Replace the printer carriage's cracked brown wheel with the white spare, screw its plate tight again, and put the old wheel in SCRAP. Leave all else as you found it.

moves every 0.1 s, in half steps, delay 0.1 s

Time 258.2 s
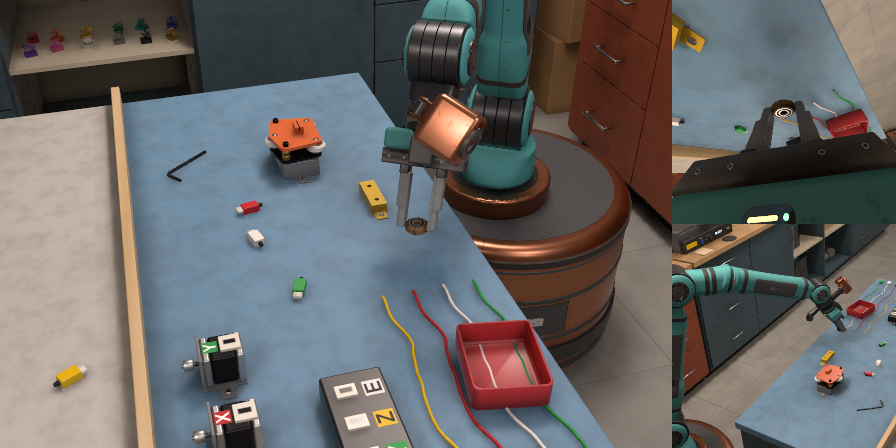C534 R523662480487588455596500473031

R544496369498486498500
R542496370498486498500
R544496369498486500500
R542496370498486500500
R544496369498486500500
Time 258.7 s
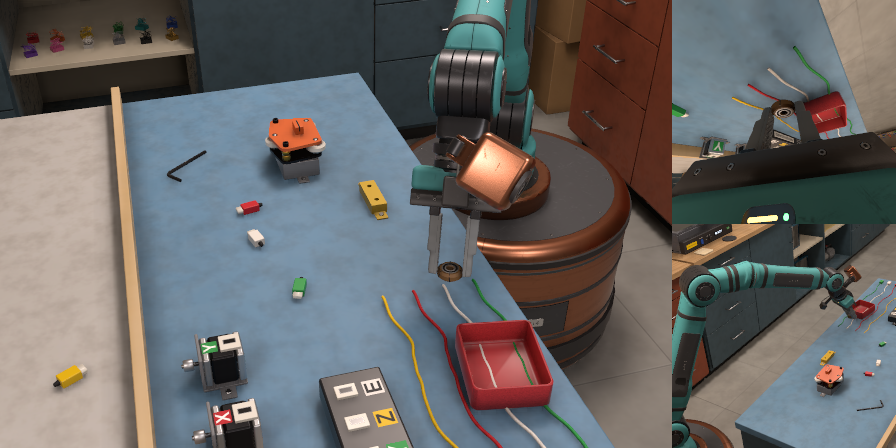C534 R532661453492588454598500483031

R542496370498486500500
R543496374498486500500
R541496380498486500500
R534496399498488498500
R525498426
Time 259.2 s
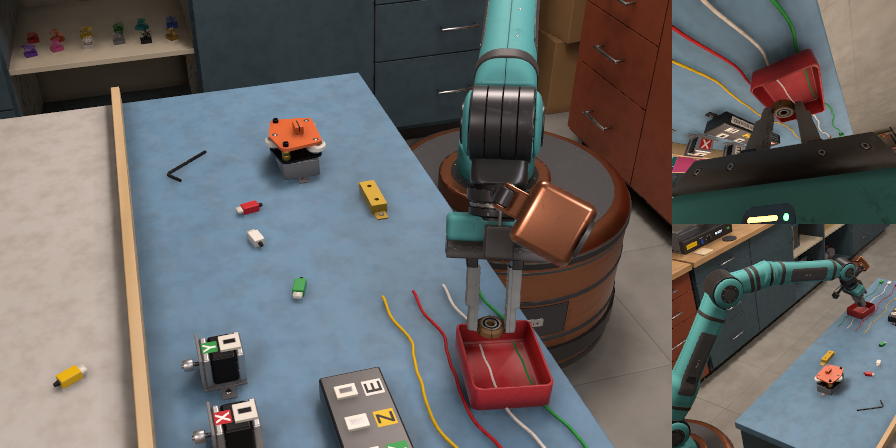C534 R542661427496588453600501492031

R517498456498494498500
R507496479
hold
hold
hold
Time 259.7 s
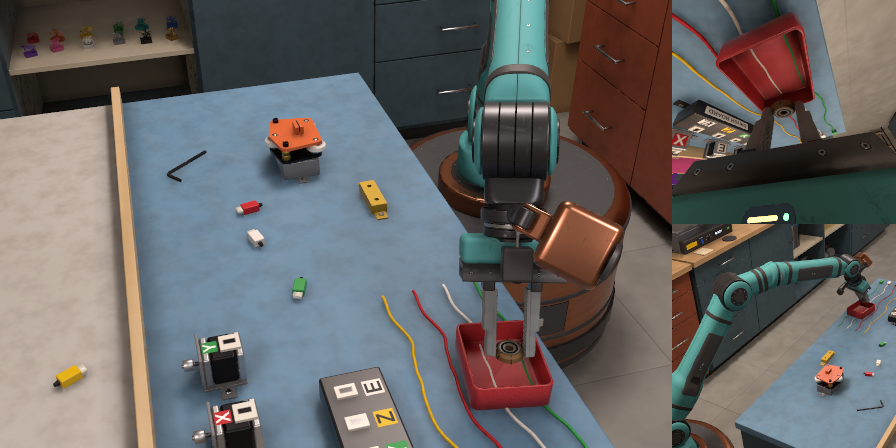C534 R544661418498588452600500496031

R498500512
R497506521500498502500
R497522525
R499540520
R500550512
R499544506
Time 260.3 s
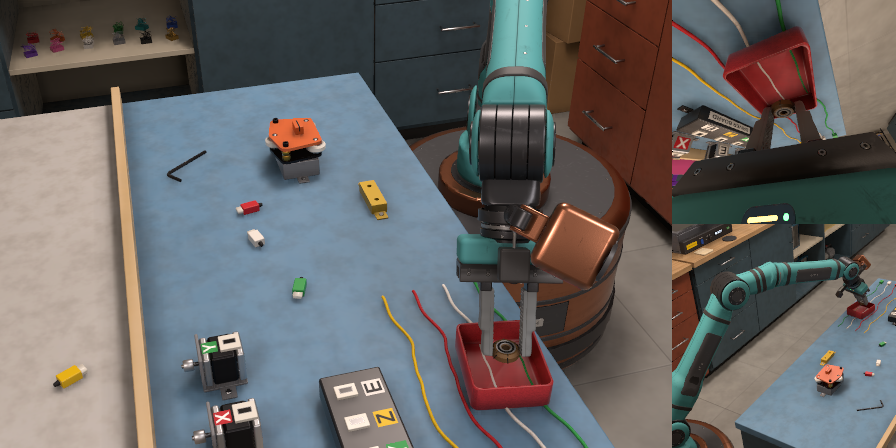C534 R544664421498588453600501497031

R499532504
R499520504
R500516504
R500514504
hold
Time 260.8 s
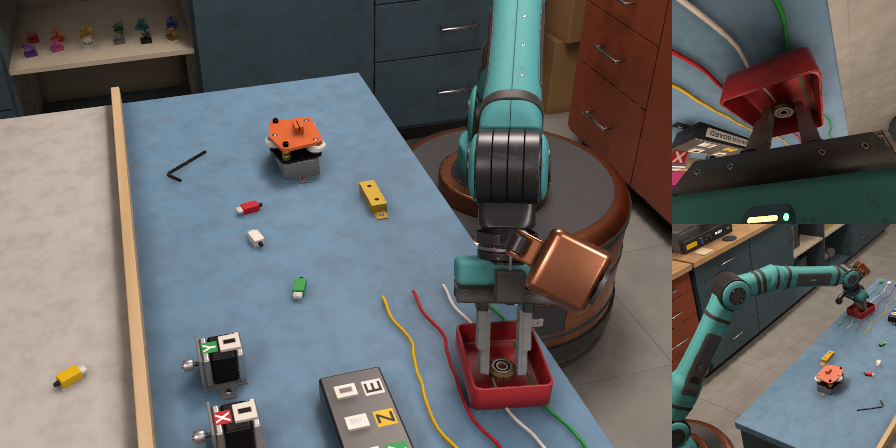C534 R544671422498588453600501497031

hold
hold
hold
R500498502500498500510
R500498502500498500506
hold
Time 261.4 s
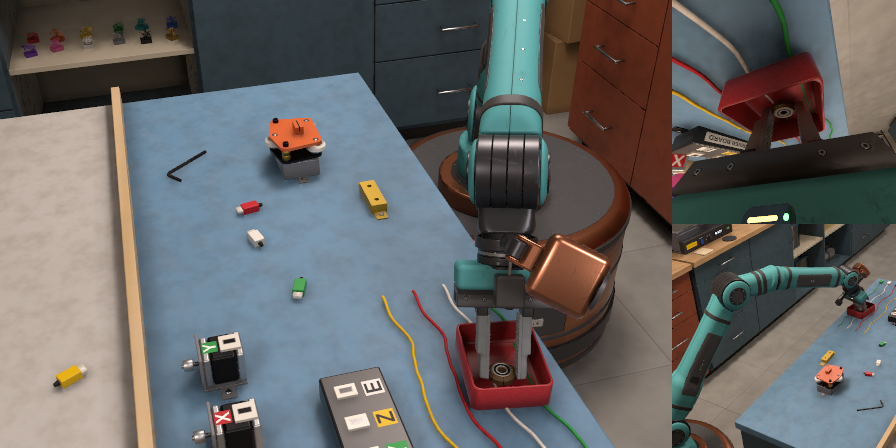C534 R544673422498588453600501497036

hold
R500494502
R500488502
R500476502
R500462504
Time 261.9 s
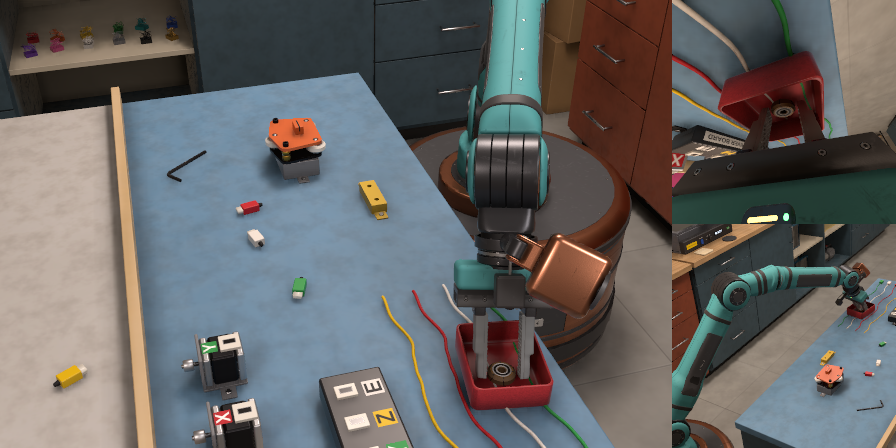C534 R544672422498588453600501498037

R499456504
R498460502
R498466502
R500468502
R501454508
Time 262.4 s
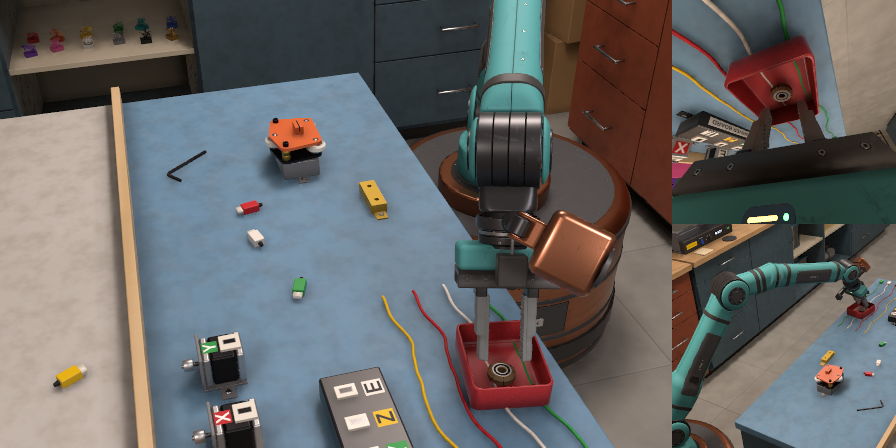C534 R544665422498588453600501498037

R502432516
R505412528
R507404541
R508414547500500500540
R505436542500500500540
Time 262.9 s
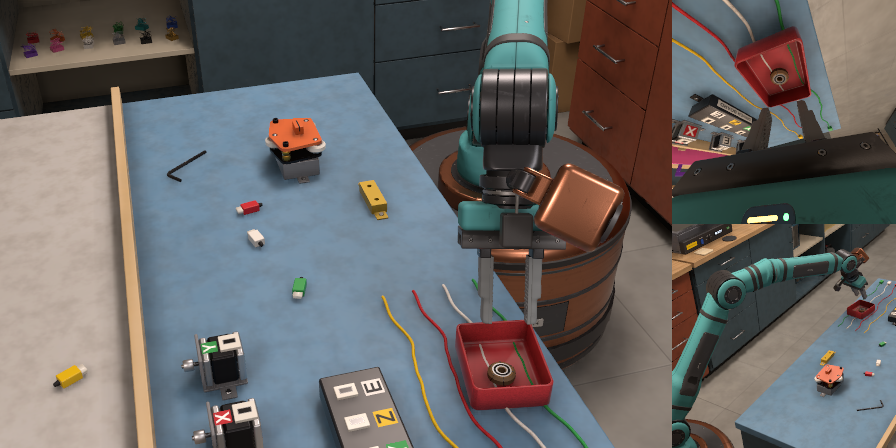C534 R545652425498588453600501498037

R504460530500500500533
hold
hold
hold
hold
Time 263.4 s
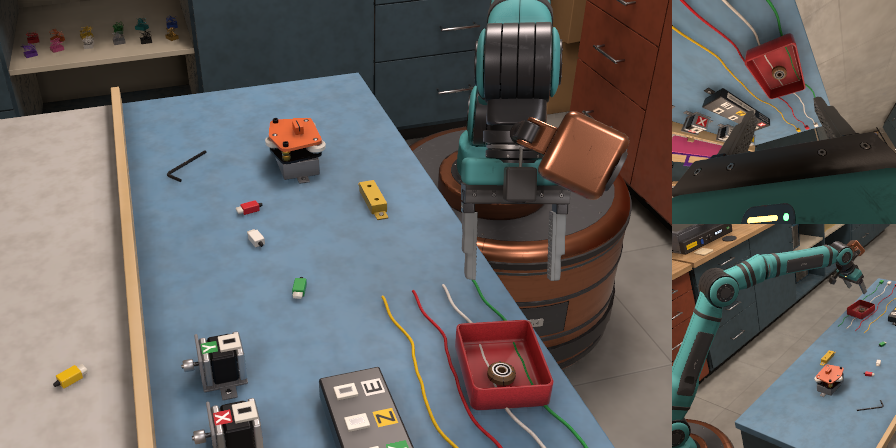C534 R545643430498588453600501498080

hold
hold
hold
hold
R499496504
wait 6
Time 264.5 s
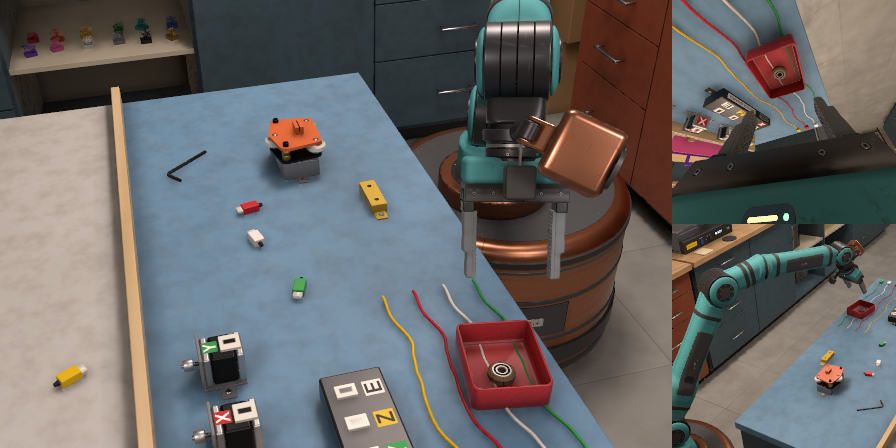C534 R545643431498588453600501498080

hold
hold
hold
hold
hold
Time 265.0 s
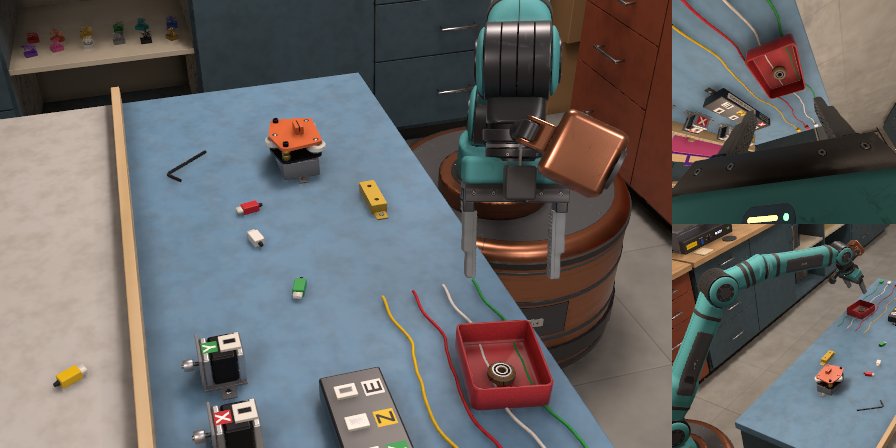C534 R545643431498588453600501498080

done
